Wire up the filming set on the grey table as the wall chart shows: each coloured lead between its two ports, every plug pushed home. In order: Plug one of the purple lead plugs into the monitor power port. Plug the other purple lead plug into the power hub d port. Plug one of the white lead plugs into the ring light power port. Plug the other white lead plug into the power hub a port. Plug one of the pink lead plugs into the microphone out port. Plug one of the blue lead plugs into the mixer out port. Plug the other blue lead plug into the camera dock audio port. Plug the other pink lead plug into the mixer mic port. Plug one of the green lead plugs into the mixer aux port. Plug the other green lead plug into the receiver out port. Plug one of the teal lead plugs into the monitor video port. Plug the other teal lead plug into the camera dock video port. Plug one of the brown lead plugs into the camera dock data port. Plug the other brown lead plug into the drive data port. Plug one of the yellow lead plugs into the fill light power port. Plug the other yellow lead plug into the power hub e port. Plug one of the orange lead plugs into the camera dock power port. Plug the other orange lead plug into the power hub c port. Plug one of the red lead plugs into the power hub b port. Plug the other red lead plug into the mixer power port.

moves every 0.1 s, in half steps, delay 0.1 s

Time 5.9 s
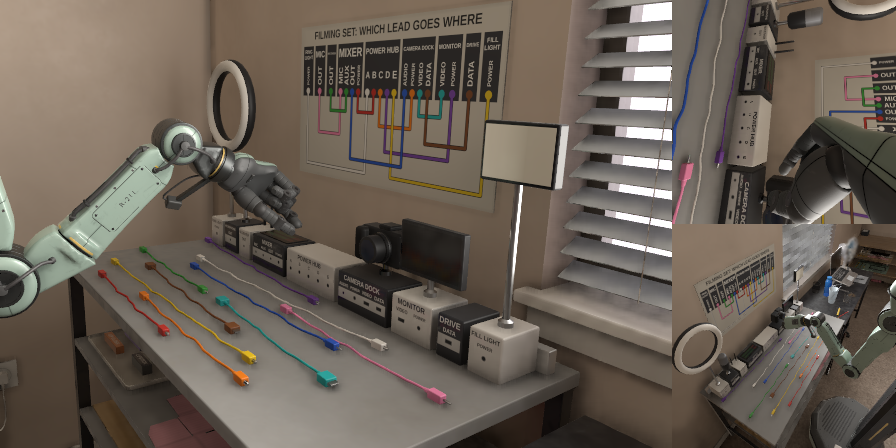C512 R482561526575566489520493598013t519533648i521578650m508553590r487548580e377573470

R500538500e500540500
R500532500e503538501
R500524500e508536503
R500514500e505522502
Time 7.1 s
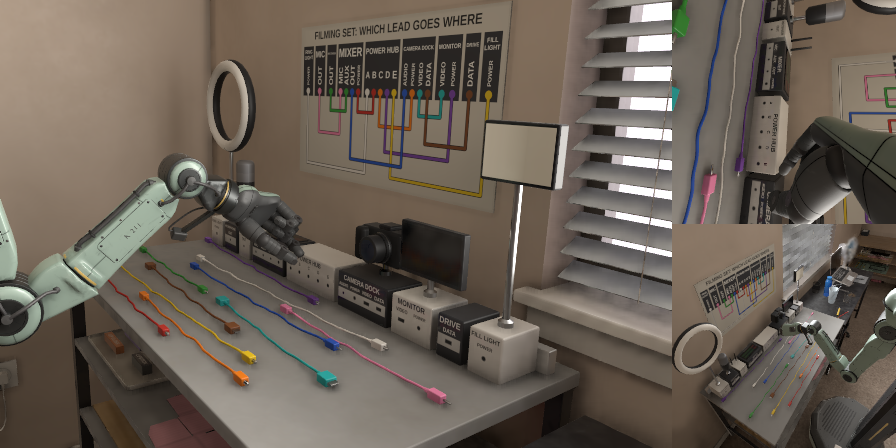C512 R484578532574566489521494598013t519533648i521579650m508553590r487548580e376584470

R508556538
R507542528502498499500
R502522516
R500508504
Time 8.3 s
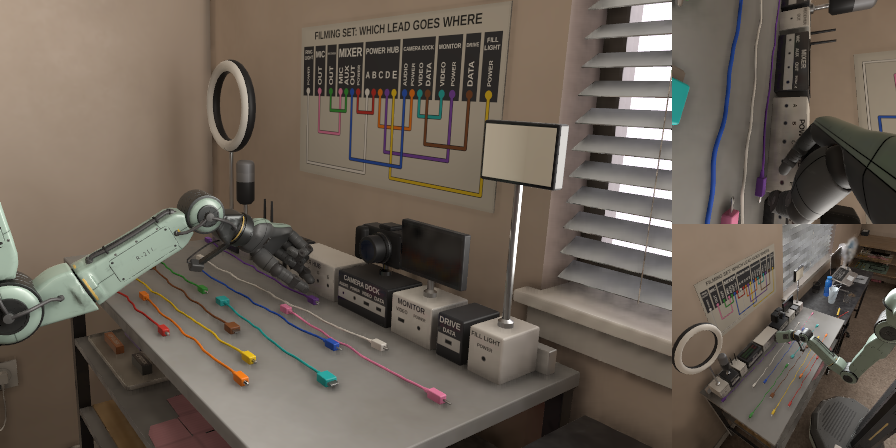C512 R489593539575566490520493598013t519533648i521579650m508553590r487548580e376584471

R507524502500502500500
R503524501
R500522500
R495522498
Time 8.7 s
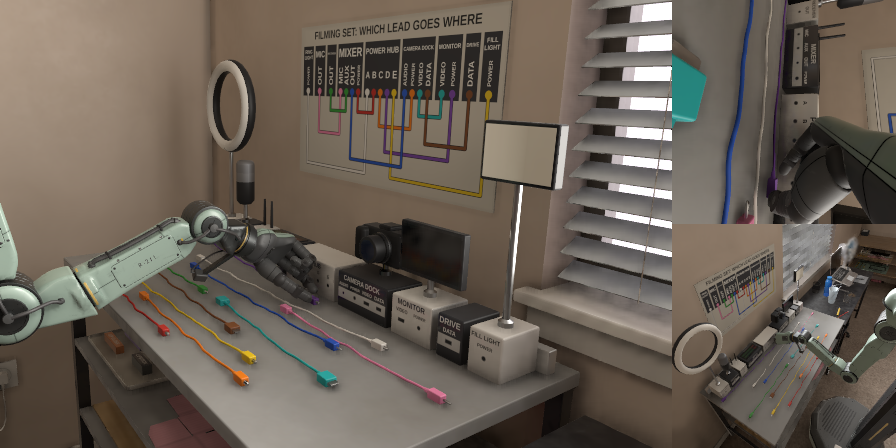C512 R490598539574566489521493598013t519533648i521579650m508553590r487548580e376584471

R488514492
R481506486
R481504484t504499501
R481504486
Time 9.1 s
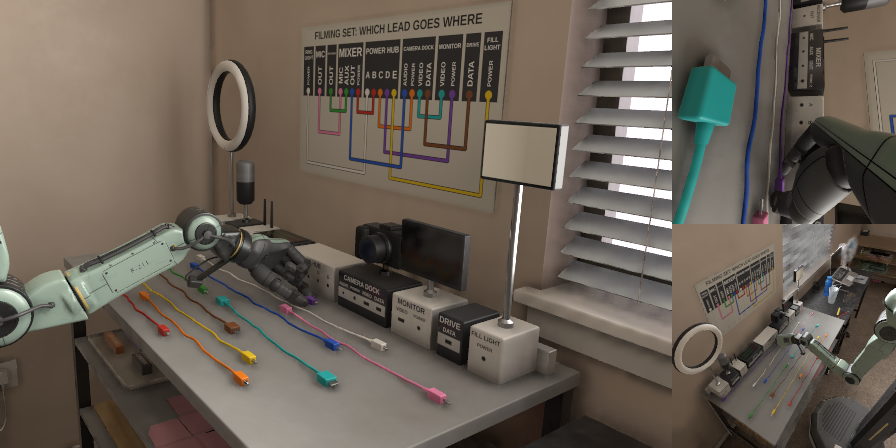C512 R487600537575566489520493598012t516535648i521579650m508553590r487548580e373585469

R487504490t505498501
Rt506497501
hold
Rt507496501
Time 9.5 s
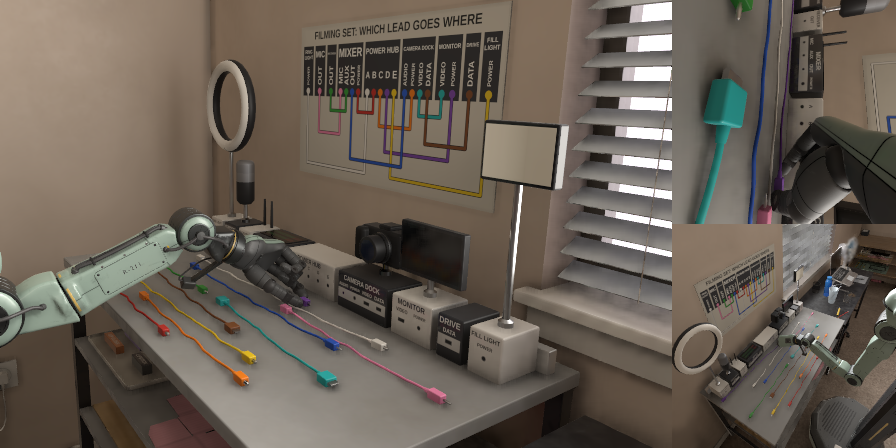C512 R485599536575565489520493598012t517535648i521579650m508553590r487548580e370585467

hold
R499502498t505500501i500498500
R500490500500504504500t503500501i500499500
R501478502500510506500t502508498i501492498m500500498r500500499
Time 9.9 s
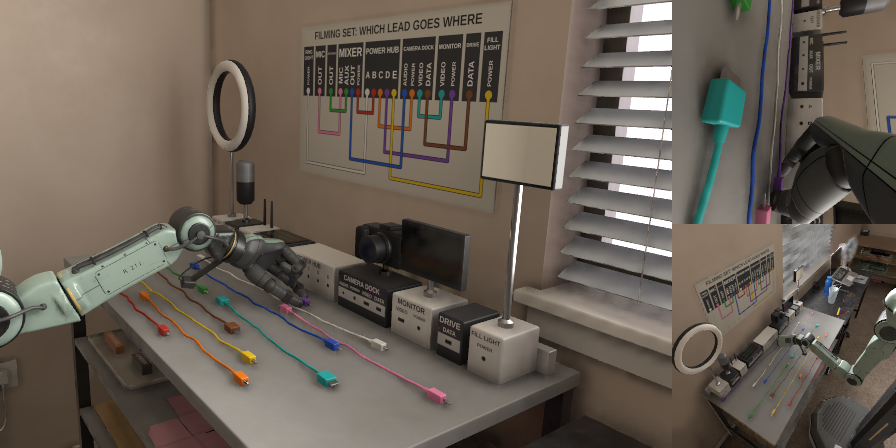C512 R485599536574566488522494597011t520535649i521578650m508553590r487548580e371585468

R502474506503520507500t501518495i502482495m500499496r500500496
R503480507504528509500t502524492i504477492
R505484507504532509500t499494502i499506502m500500502r500500502
R505486507504534511500t499491503i498508503r500500503
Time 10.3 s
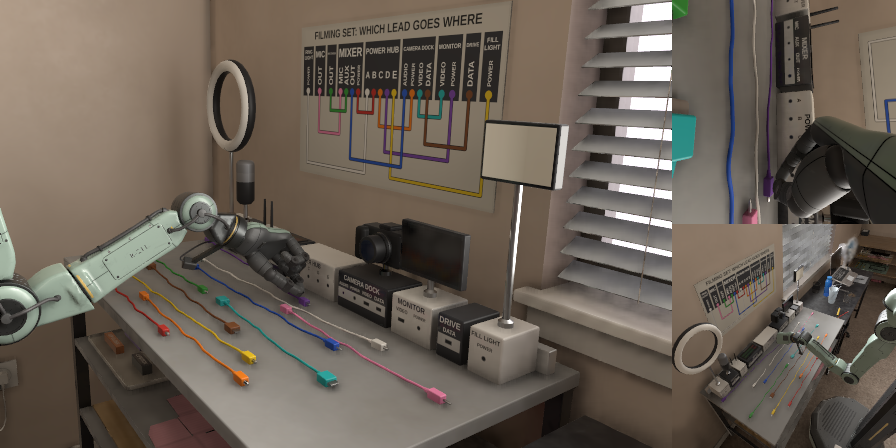C512 R486595536567571478537493593000t521549645i523563646m508552586r487548576e374585471

R505488507504534511500t499490503i498510503r500500503
R505486507504534509500
R505484507506534509500
R503486507508532510500
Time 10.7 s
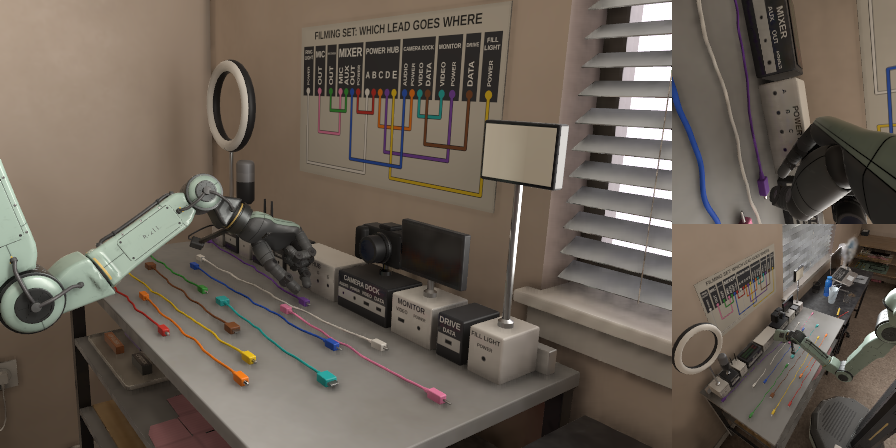C512 R486592537552577464563493577006t519539649i521574650m508553590r487548580e382582480

R503488507507530508500
R505488507505526507500
R504488505504520505500
R501490504503516503500
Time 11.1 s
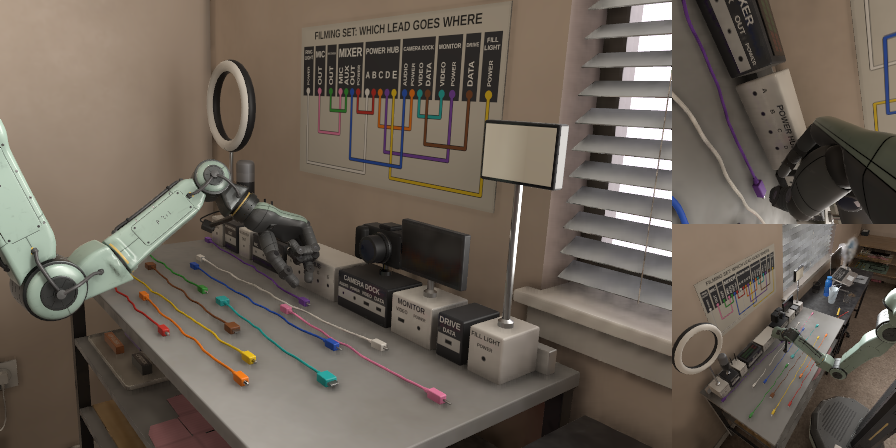C512 R487589538540582459578494562006t519539649i521574650m508553590r487548580e387580486

R501494502
R501498502501502502500
hold
R502500499500500500500
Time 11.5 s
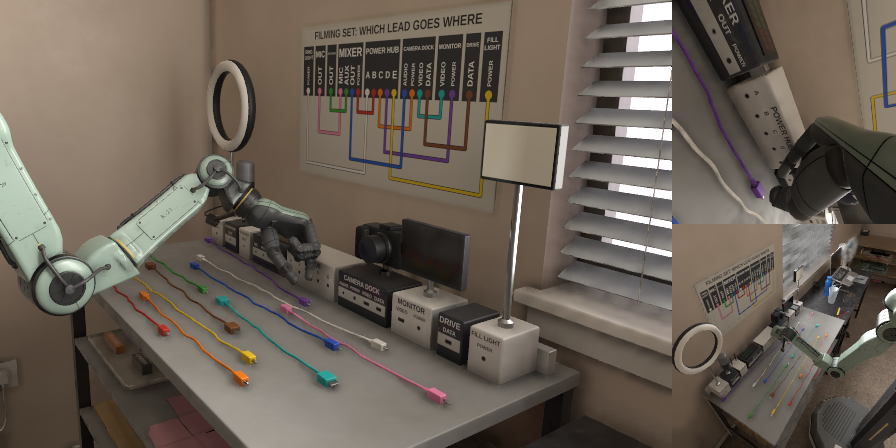C512 R487588539537583458580494559006t519539649i521574650m508553590r487548580e388579488

R501502497
R502514495
R503526490500502500500
R504530490501504497500
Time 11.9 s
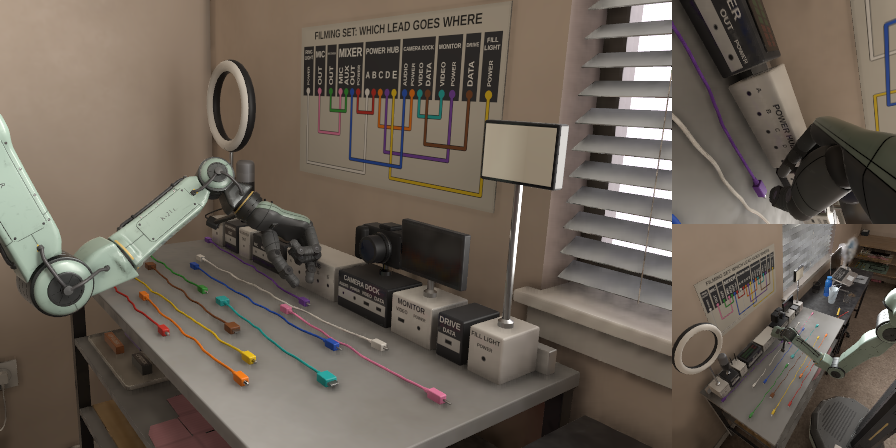C512 R487591538537583458581494559006t519539649i521574650m508553590r487548580e388579487

R504528494501504497500
R501526497
R499524498
R500518500
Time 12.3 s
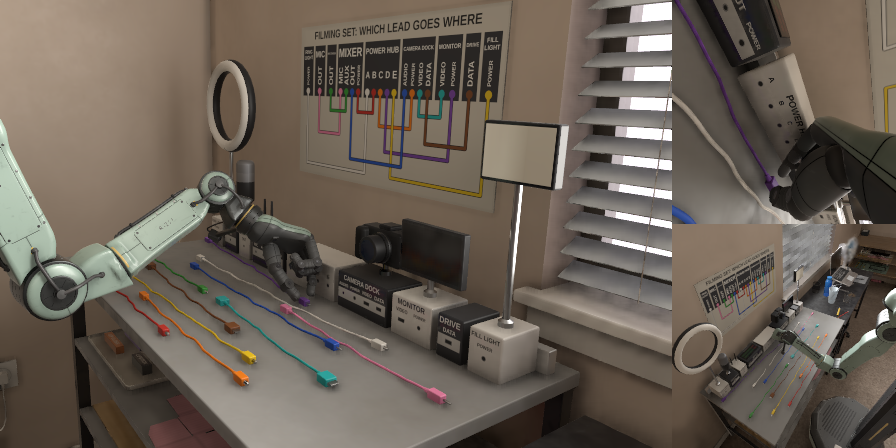C512 R488597536537582457582493557006t519539649i521574650m508553590r487548580e386580485

R500512500
hold
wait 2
Rt501503500i500498500
Rt501504500i500496500
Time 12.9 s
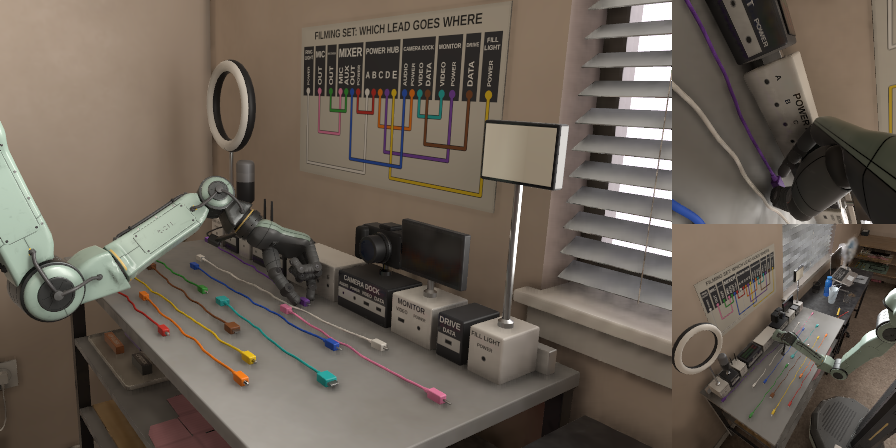C512 R487599536537582457582493557005t518539648i521574650m508553590r487548580e385580485

Rt501504500
Rt501504500i500496500
Rt501501500i500499500
Rt502506498i501495498m500500498r500500499
Rt503511496i502490496m500499496r500500496
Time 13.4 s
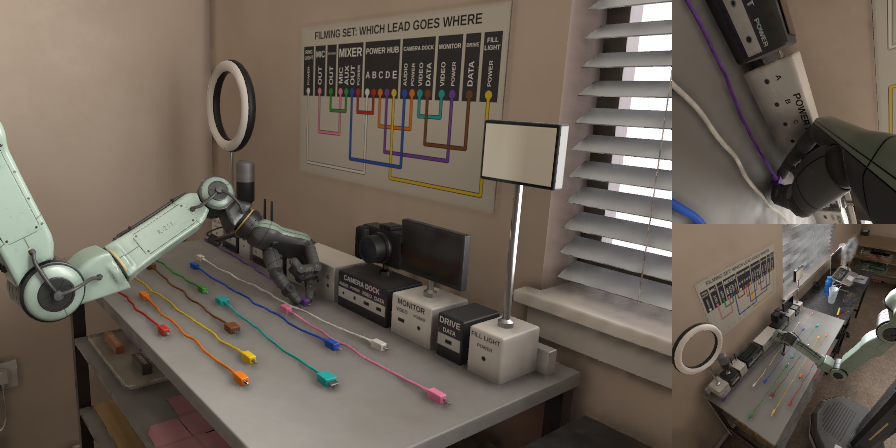C512 R487599536537582457582493557001t518541649i521571650m508553590r487548580e385580485

Rt503514496i502487496
Ri502488496m500500496r500500496
Rm500500496r500500497
Rm500500496r500500497
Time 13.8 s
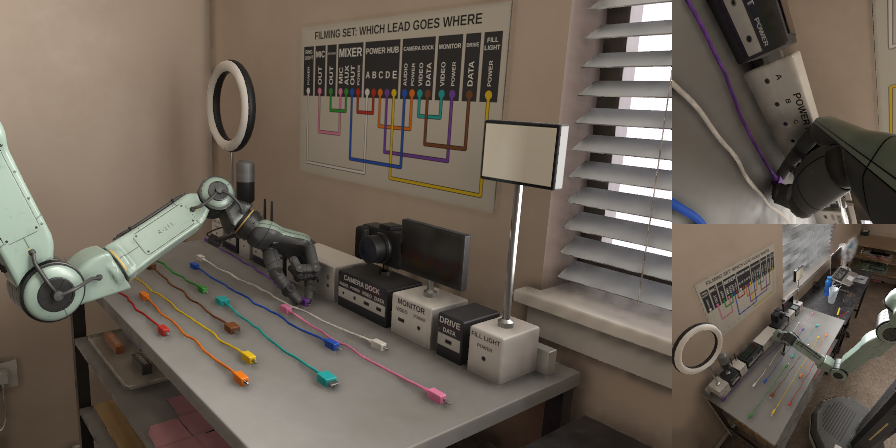C512 R488599536537582457582493557000t518543648i522569650m508552586r487548576e385581485

Rm500500496r500500497
Rm500500496r500501497
R500494500
R500480500m500500496r500501497
